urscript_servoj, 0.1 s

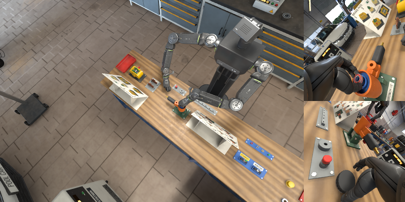R joints 56 74 -101 89 130 -19 -70, 426 -376 47, 0 1 -100, 70 71 0, 72, tips 13 -3 105, 20 82 105, 5 82 105, -8 34 56, -18 33 50. L joints 62 5 -78 82 34 -68 48, 533 -127 186, 0 1 -100, -87 50 0, 19, tips 12 -21 105, 20 -53 106, 6 -52 105, -9 -36 47, -18 -35 42. Torso joints 917. Base. Camera 967 95 1548, -20 -31 -93, -65 76 -12
servoj([0.9716, 1.2925, -1.7557, 1.5543, 2.2726, -0.3295, -1.2242]) # right
rq_move(27) # right
set_thumb([0.013, -0.003, 0.105]) # right
set_index([0.020, 0.082, 0.105]) # right
set_middle([0.005, 0.082, 0.105]) # right
set_ring([-0.008, 0.034, 0.056]) # right
set_little([-0.018, 0.033, 0.050]) # right
servoj([1.0781, 0.0819, -1.3697, 1.4371, 0.5904, -1.1909, 0.8347]) # left
rq_move(194) # left
set_thumb([0.012, -0.021, 0.105]) # left
set_index([0.020, -0.053, 0.106]) # left
set_middle([0.006, -0.052, 0.105]) # left
set_ring([-0.009, -0.036, 0.047]) # left
set_little([-0.018, -0.035, 0.042]) # left
set_torso([0.917])
set_base([0.000, 0.000, 0.0000])

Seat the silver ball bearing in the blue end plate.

rq_move(29) # right
set_index([0.020, 0.081, 0.105]) # right
servoj([1.0686, 0.0798, -1.3736, 1.4213, 0.5827, -1.1675, 0.8377]) # left
rq_move(241) # left
set_thumb([0.014, -0.034, 0.102]) # left
set_index([0.018, -0.046, 0.104]) # left
set_middle([0.005, -0.047, 0.103]) # left
